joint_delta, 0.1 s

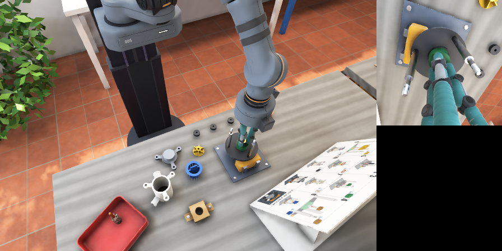R joints -36 19 54 89 -12 43 36, 591 212 939, 0 -1 -100, -50 -87 1, 16. Torso joints 884. Base. Camera 894 -88 1581, -55 20 -81, 39 92 -4

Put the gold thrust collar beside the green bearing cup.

R499502506501503490501494 B500500500
